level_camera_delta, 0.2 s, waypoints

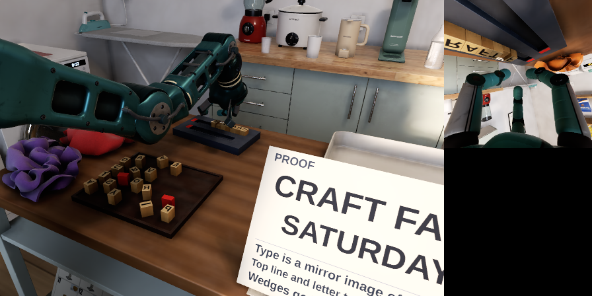R -19 328 860, -32 67 67, -85 -52 11, 33, tips 0 -24 153, 22 13 152, -21 12 152. Base. Camera 406, 1 47 88, 100 -2 0

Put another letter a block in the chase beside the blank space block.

R498495503507543527500t500500500i500500500m500500500 B500500500
